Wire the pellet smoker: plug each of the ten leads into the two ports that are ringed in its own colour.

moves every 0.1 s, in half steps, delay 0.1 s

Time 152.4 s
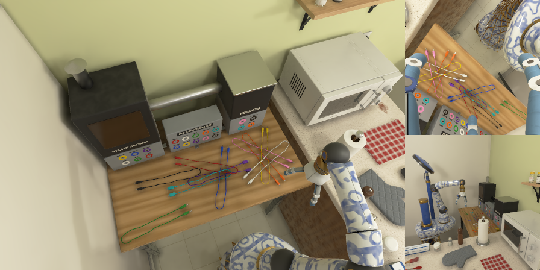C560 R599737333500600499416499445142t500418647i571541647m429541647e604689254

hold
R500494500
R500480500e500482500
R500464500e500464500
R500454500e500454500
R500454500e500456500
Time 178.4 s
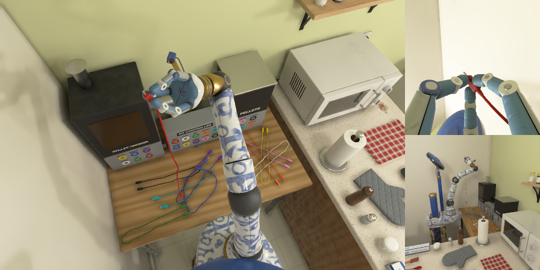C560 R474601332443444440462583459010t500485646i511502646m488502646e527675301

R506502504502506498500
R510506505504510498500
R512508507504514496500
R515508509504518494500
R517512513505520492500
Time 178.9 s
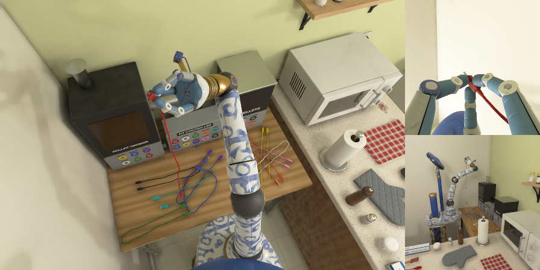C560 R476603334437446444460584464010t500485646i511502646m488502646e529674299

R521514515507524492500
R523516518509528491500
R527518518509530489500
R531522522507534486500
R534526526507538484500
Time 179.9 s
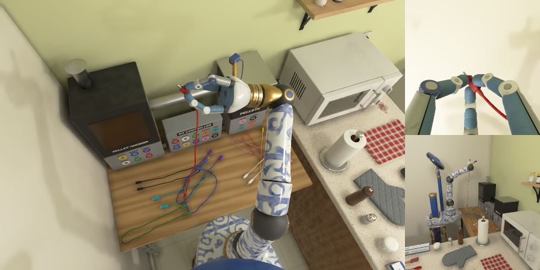C560 R493618349404473491474596497010t500485646i511502646m488502646e542671284

R571554555498552464500
R576560563494550462500
R578572571490546461500
R577588579487544459500
R561610580483538459500
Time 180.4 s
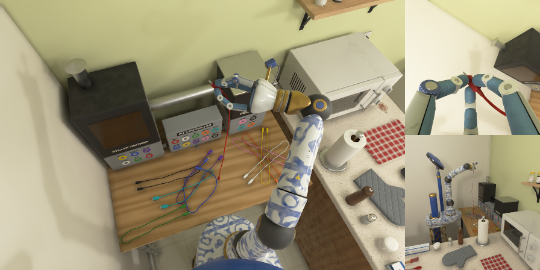C560 R513636366406506534506600498010t500485646i511502646m488502646e545671279

R535630574481532459500
R477636547481524461500
R419632513481516461500
R375612480480506463500
R356596465480500467500
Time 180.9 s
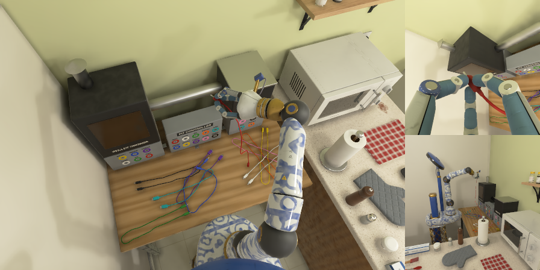C560 R510670379425544549537590477010t500485646i511502646m488502646e545671274

R352592460482496469500
R354594458484492471500
R360602459486486475500
R368612463487484477500
R378622468489484481500
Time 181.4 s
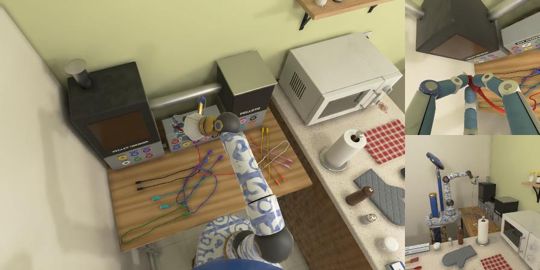C560 R473697369437568537561573469010t500485646i511502646m488502646e543671272

R386632471491486483500
R395640475493488486500
R407648478495490488500
R417656483497494492500
R429660485496498496500
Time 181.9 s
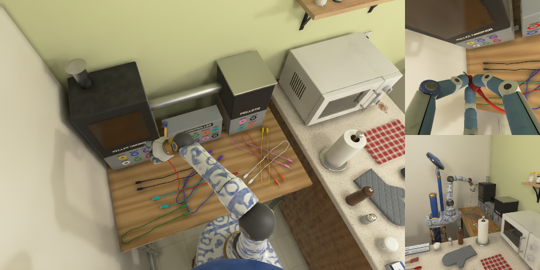C560 R445734362444579526574561472010t500485646i511502646m488502646e534672284

R443666490498506500500
R456672495500514502500e432524558
R470676500502522506500e422532557
R481676509503532508500
R492674526505546510500
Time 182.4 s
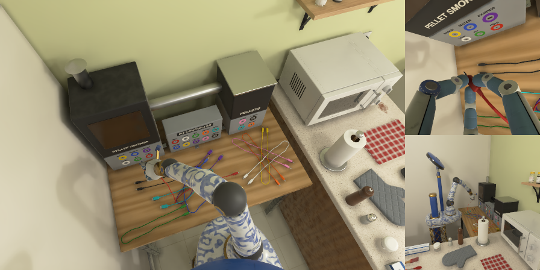C560 R433778362446578531570562464010t500485646i511502646m488502646e517677300

R489662541507554512500
R480630559509558515500
R471598572511560513500
R473568574511556511500e410584520
R478546565511548509500e424570503
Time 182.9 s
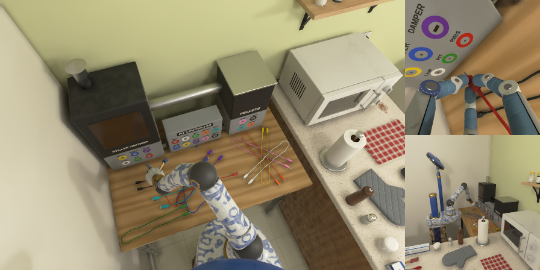C560 R427813377461570560539572442010t500485646i511502646m488502646e498699326

R483528549510538505500
R490518533508526503500
R495510516504514502500
hold
hold
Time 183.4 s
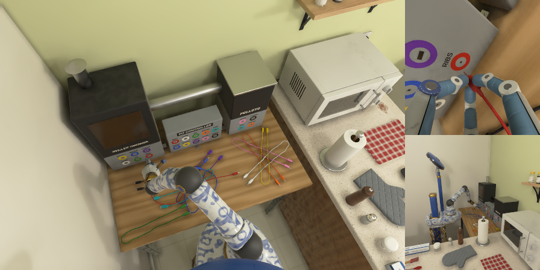C560 R424818387474564572522577439010t500485646i511502646m488502646e485712327

hold
hold
hold
hold
hold
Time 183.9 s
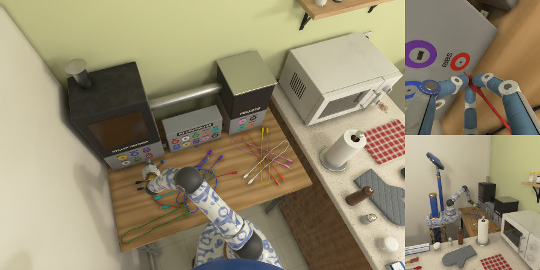C560 R424818387474564572521577439010t500485646i511502646m488502646e485712326

hold
hold
R503498508
R505496514498500500500
R507496518496498498500
R505496516
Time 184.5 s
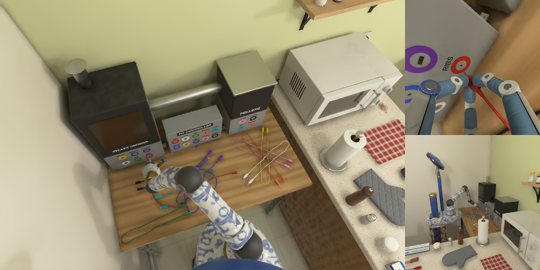C560 R425818389474565572522576439010t500485646i511502646m488502646e486712327

R503498516
R499500512
R497500510
R495500508
R495500508
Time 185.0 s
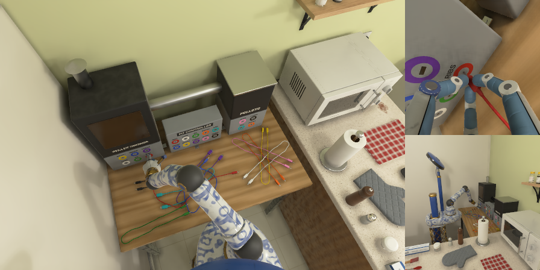C560 R425817392474566571523575438010t500485646i511502646m488502646e487712328

R497500508
R499500512500496502500
R499500514
R495500512500502500500
R491498507502508496500
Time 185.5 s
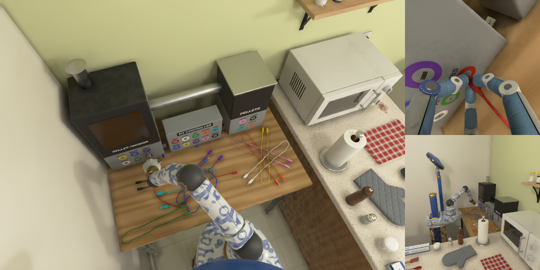C560 R424818394473566570523575438010t500485646i511503646m488503646e487713329

R493498508502506498500
R499500508500498502500
hold
hold
hold
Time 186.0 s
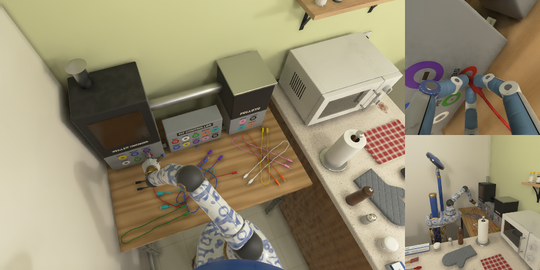C560 R424817394474566571523575438010t500485646i510504646m488504646e486713329

R500500504i492498497m508499497
R502500502i499500500m501500500
Rt500499500i501500500m499500500
Rt500498500i501501500m499501500
R503500490t500497500i502501499m499501499
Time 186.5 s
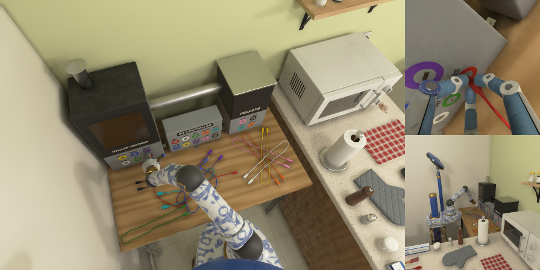C560 R424817394474566571522575438013t500484646i512505647m486504647e486713329

R506500476502502500500t500496500i502502499m499501499
R506498472504502500500t500499500m499502500
R505498478i501501500m499501500
R503498488i503502501m498502500
Rm499503500
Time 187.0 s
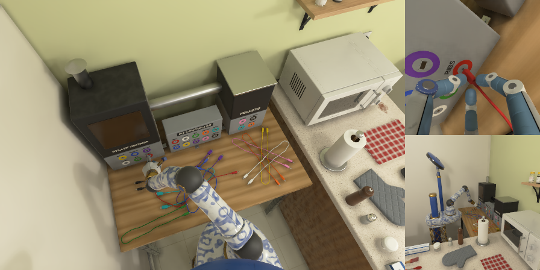C560 R425817390475564572522576439018t500481646i514507646m485506646e486712327

Ri502502501
hold
Rt500502500i497500500m502500500
Rt500505500i495498500m504498500
R498500500
Rt500505500i496497500m504498500
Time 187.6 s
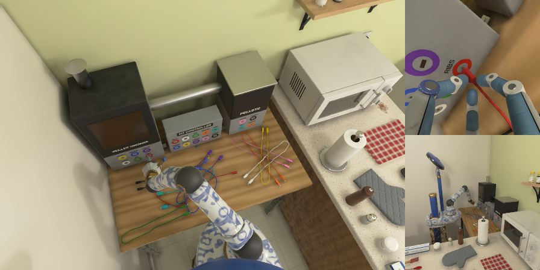C560 R425817389475564572522576439015t500485646i513508647m486508646e486711327

Rt500505500i495497500m504498500
Rt500505500m504498500
Rt500505500i495497500m504498500
R500500502t500505500i499500499m504498500
R498498504t500505500i500500499m501500500
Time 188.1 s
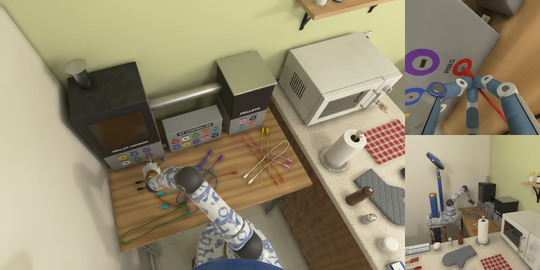C560 R425817389475564572522576439003t500492647i508505648m491505647e486712327

R498498506t500505500
R497500508t500506499
R497500510t500506496i492495495m509494495
R497498510
R497496514
